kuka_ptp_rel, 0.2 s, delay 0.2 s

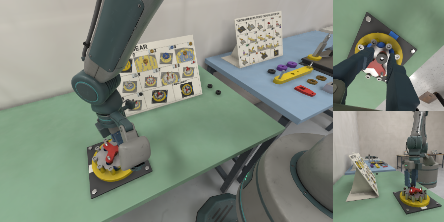R joints -34 38 103 0 38 -58, 487 306 79, 0 0 -100, -100 -3 0, 36. Torso joints 230. Camera 175 368 499, 57 -45 -69, -65 -76 -4

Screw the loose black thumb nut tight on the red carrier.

PTP_REL {A1 0.77, A2 0.22, A3 -0.33, A4 0.05, A5 0.20, A6 -26.28}
